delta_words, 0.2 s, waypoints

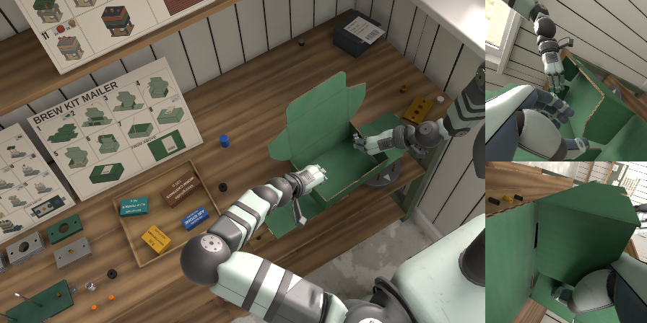R 208 1137 724, -46 55 69, -84 -1 -55, 0, tips 13 34 103, 18 45 105, 3 47 105, -11 45 104. L 52 1082 553, 2 96 27, -81 17 -56, 32, tips 13 -17 104, 17 -62 105, 4 -62 105, -11 -62 102. Base. Camera 2030, -11 85 51, 99 13 0

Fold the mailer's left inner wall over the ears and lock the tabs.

R down 5 tipaway 1t501513494i499489495m501497498r500497499 L left 11 up 6 near 26 tipaway 3 ccw 4 tipright 7 open 3t500501500i500499500m500499500r500499500 B500500500
